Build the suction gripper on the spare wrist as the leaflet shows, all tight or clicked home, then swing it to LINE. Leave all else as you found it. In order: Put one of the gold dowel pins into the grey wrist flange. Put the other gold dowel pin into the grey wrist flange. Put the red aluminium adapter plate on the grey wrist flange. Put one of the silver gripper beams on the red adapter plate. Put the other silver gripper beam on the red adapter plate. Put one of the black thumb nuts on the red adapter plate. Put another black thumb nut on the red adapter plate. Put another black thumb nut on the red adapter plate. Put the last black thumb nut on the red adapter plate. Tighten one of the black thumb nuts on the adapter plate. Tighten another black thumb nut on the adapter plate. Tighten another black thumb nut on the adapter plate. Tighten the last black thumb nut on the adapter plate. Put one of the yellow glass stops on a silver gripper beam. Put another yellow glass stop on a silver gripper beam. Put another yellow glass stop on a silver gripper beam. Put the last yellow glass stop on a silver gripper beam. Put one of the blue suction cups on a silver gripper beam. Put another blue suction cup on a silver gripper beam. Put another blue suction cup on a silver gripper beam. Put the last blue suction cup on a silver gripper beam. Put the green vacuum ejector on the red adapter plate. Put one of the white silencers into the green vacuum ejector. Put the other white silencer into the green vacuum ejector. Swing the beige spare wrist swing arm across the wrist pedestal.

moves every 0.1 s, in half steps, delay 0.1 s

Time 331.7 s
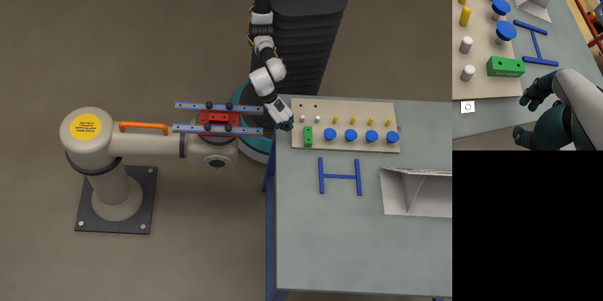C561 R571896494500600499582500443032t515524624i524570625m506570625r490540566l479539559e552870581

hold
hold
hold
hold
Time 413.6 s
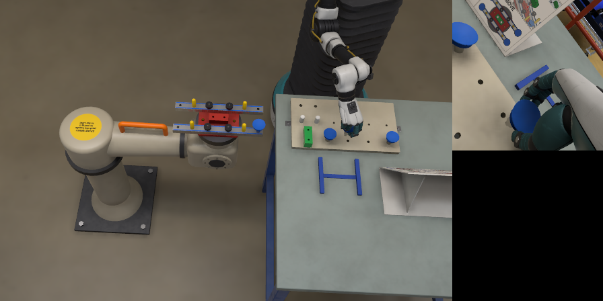C561 R631893493500600499533499405036t515521624i524572625m505572625r491540559l479539554e613871591

R420484591500554500500
R412488593501558502500l500501498
R407488592503562500500
R397488582502564499500r500501499
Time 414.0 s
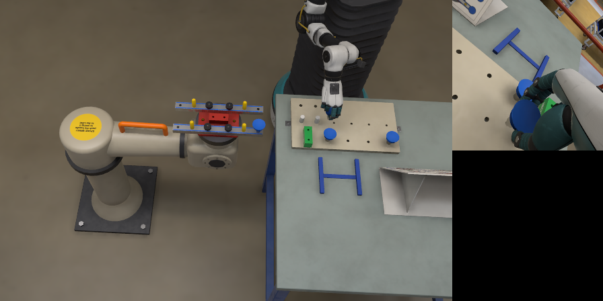C561 R614891511500600499494499400036t515521624i524572625m505572625r490541557l479540552e599876607

R389488568500566500500
R379488550501568502500r500501499l500501499
R373488531503568500500
R369486511503566500500
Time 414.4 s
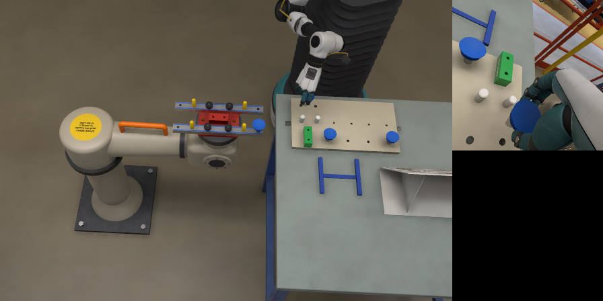C561 R590889522501600499451500413036t515521624i524572625m505572625r490542556l478541551e576869615

R368486495501564502500
R372488487501560502500
R379490483501558502500
R391494484498552501500
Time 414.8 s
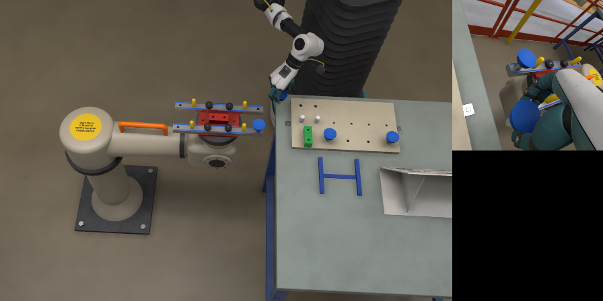C561 R564888520500600500419500441036t515521624i524572625m505572625r490542556l478542551e557852611

R405502485498546501500
R430510490498534501500
R465514496
R492510499501504502500
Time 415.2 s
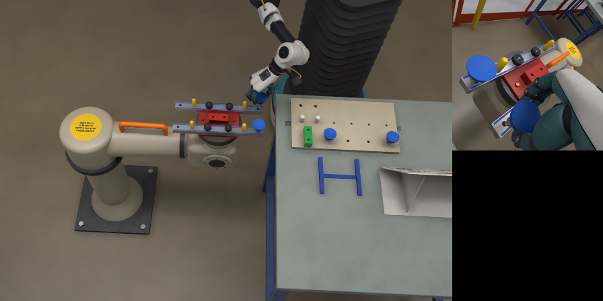C561 R549890518501600499408500462036t515521624i524572625m505572625r490542556l478542551e555849607

hold
hold
R504498502
hold
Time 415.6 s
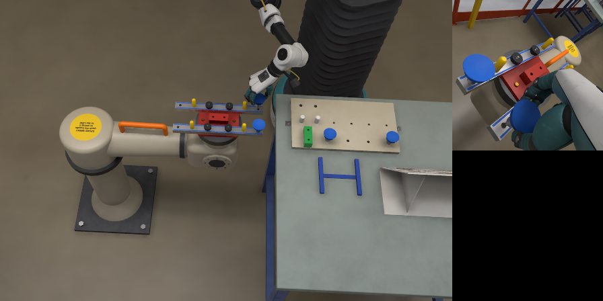C561 R549891518500600500408500462036t515521624i524572625m505572625r490542556l478542551e556850607

hold
R503502500
R506510500502500499500
R506514500
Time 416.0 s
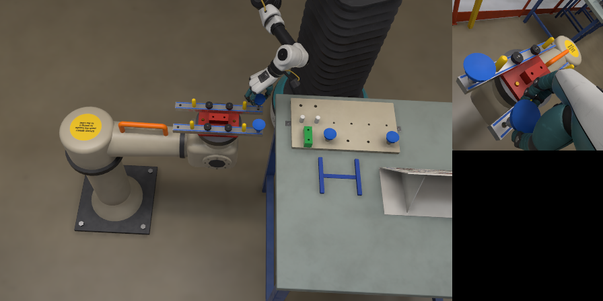C561 R550892518500600500408500461036t515521624i524572625m505572625r490542556l478542551e557851607

R503514500502500499500
R503508500t501527492m501486495r500501500
R503502500
hold
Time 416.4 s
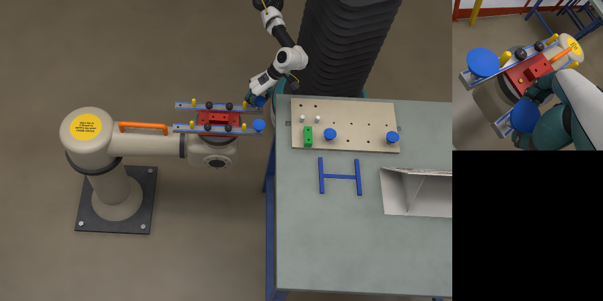C561 R550894518501600501408501461036t515521624i524572625m506572625r490543556l478542551e559853607

hold
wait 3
R503496500
hold
hold
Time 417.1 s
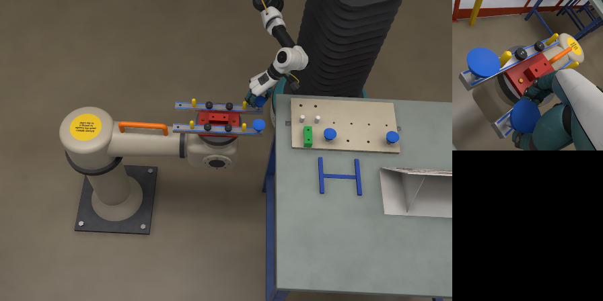C561 R550894517501600501408501461036t514521624i524572625m507572625r490543556l478542551e559853607

R503502500
R503508500
R504510502
R504510502
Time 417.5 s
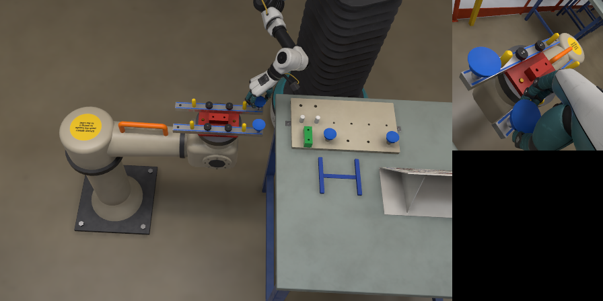C561 R550896517501600501408501462036t514521624i524572625m507572625r490543556l478542551e560854607

R503510500
R503512500t503527492i498485496
hold
R504508502
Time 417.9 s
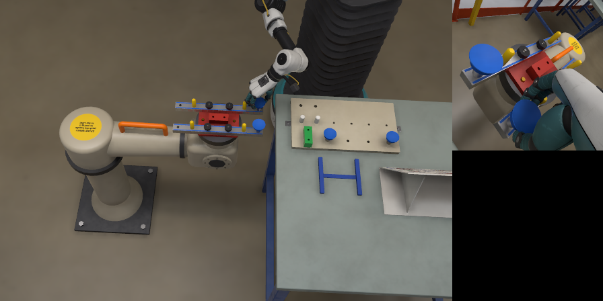C561 R550897517501600501408501462036t514521624i524571625m507572625r490543556l478542551e561855607

hold
hold
R504500502t504527492
R504494502
R504492502
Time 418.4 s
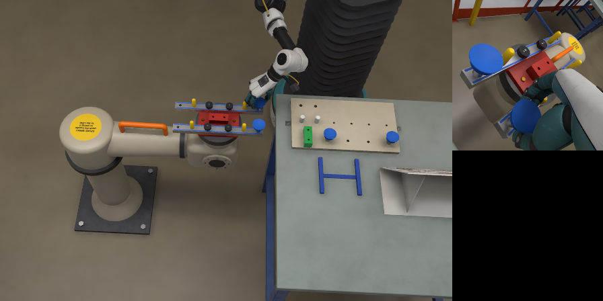C561 R550897517501600501408501461036t514521624i524571625m507572625r490543556l478542551e561855607

hold
hold
R504496502t503521495i498489497m499489497
R503498500t501507499i499496499m500496499
Rt500499500i500501500m500501500
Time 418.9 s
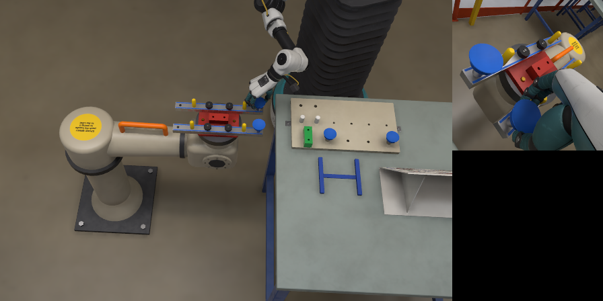C561 R550897517501600501408501461037t514521624i524572625m506573625r490543556l478542551e561855608

Rt500497500i500503500m500503500
Rt500495500i500504500m500504500
R503494500t501490500i500510500m500510500r500499502l500499503
R503476500t501493500i500508500m500508500r500498506
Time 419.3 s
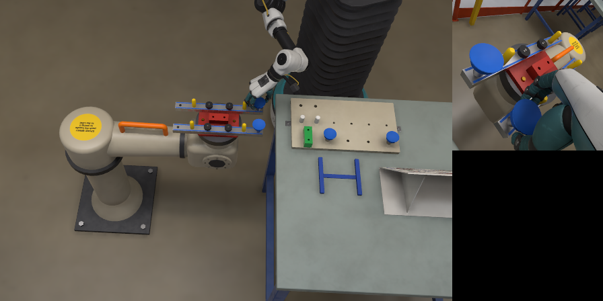C561 R550897517501600501408501461048t514515624i524578625m507578625r490542557l478541551e561855607

R507458499500496500500m500504500r500499504l501498506
R531458486500478500500i500501500r500499503l500499503
R561472473500458500500r500500502
R589484459500438500500l500500502
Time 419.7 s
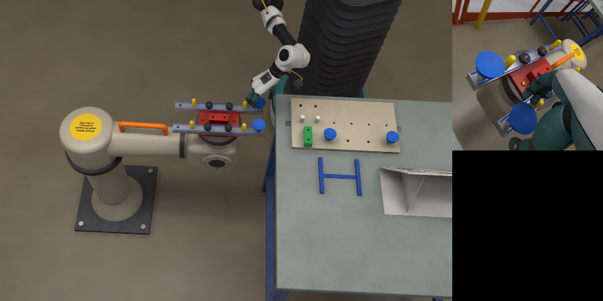C561 R556890515501600501414501449057t515511624i524583625m507582625r490541562l478540556e560853606

R607494452500426500500m500501500r500500502
R617498445498418501500r500500502
R621502444498414501500i500501500r500500502l501500502
R625502446497414500500r500500502
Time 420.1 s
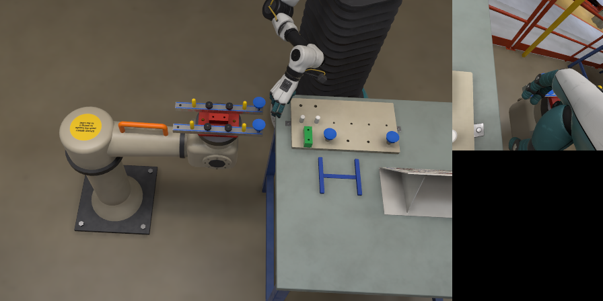C561 R578890505500600502453501412057t515511624i524583625m507583625r490541564l478539558e573862602

R628504449499416498500t500499500
R629504456499422498500r500499501
R633502461499428498500m500501500
R633502466499434498500
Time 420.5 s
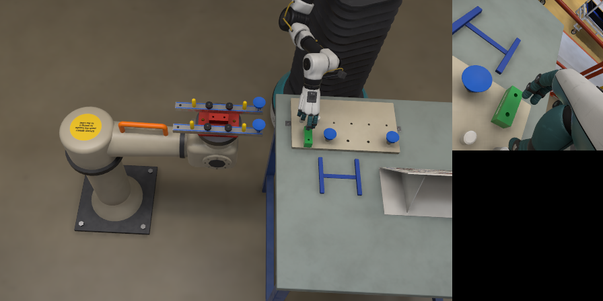C561 R603891495499600501505501400059t515510624i524584625m507583625r490540566l479539559e590868594

R635502469499438498500
R635502475498442501500
R636502479498446501500t500499500i499501500
R636502482499448498500
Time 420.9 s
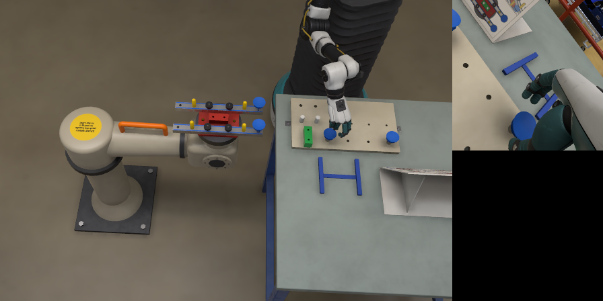C561 R630893489499600500544501410059t515510624i524584625m507584625r490540566l479539559e611867586

R637502484499450498500i500501500m500501500
R634502486499454498500
R638500488499456498500t500499500i500501500
R635500491500458500500
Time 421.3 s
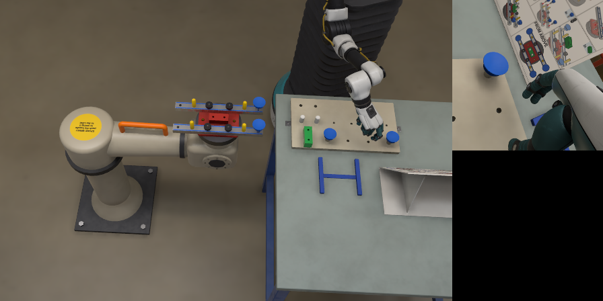C561 R657894486500600500571500429061t515509624i524585625m507585625r490540566l479539559e629861578

R631500492500460500500
R594500495499472498500
R555498499499484498500
R520496501
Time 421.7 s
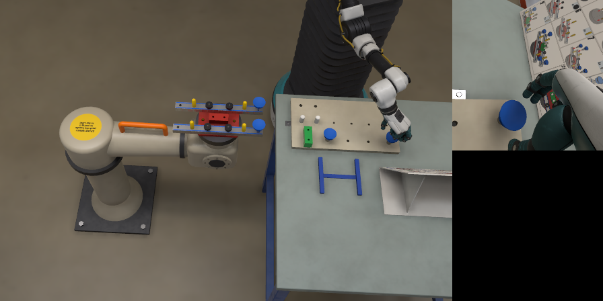C561 R677894485500600500584500446061t515509624i523585625m507585625r490540566l479539559e641853573

hold
R500496503
hold
hold
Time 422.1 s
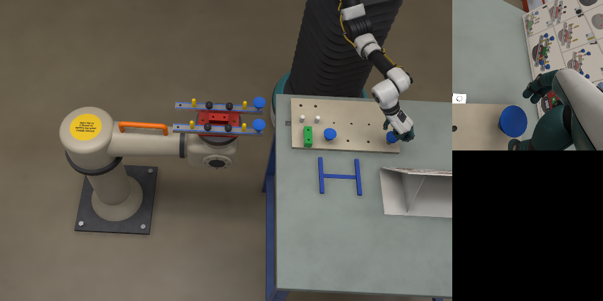C561 R677894485500600500584500446062t515509624i523585625m507585625r490540566l479539559e641852573

hold
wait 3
R500512503
R500528503
R501538504
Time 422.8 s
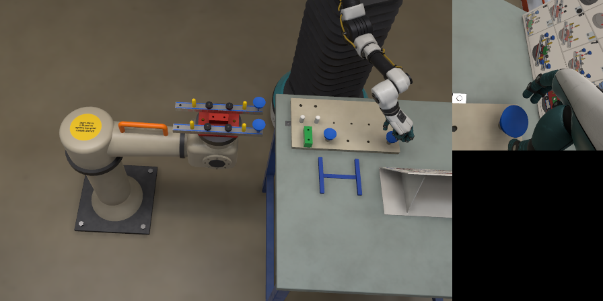C561 R677897485500600500584500446062t515509624i523585625m507585625r490540566l479539559e641853573

R501534504t500506500i500495500m500495500
R501524504
R500512503t500506500i500495500m500495500
R501504502t500504500i500495500m500495500
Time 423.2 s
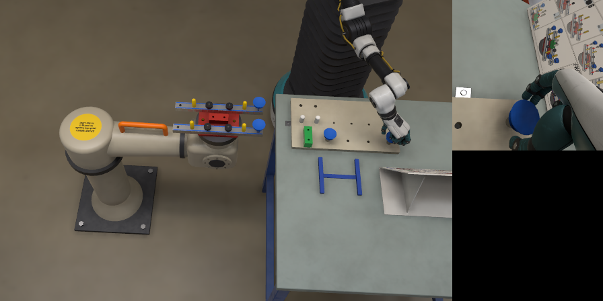C561 R677903485500600500584500446051t515514624i523580625m507580625r490540566l479539559e641853573

Rt500504500i500495500m500495500
Ri500495500m500495500
Rt500504500i500495500m500495500
Ri500495500m500495500
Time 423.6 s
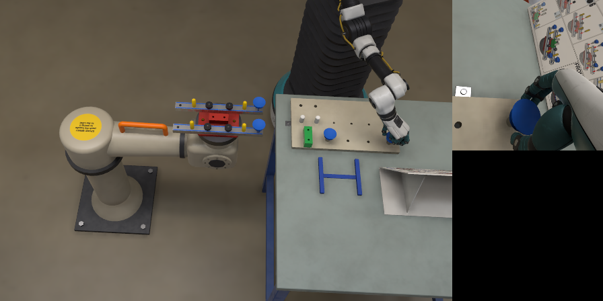C561 R677903485500600500584500446042t515518624i523574625m507574625r490540566l479539559e641853573

Rt500504500i500495500m500495500
Ri500498500m500498500
Rt501515498i499494499m499494498r500501498l500500499
Rt502526494i499489497m499489496r500500497l500500497
R501480504t502529492i499487496m499487495
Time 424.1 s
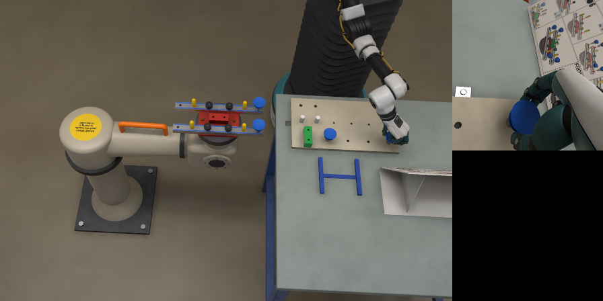C561 R677903485500600500584500446038t515519624i523572626m506572625r490540565l479539559e641853573

R500450503t502529492i499484496m500485495r500500497
R486428502498502501500r500500497l501501498
R457424503498508501500l501501498
R425438505500514500500r500500497l501501498
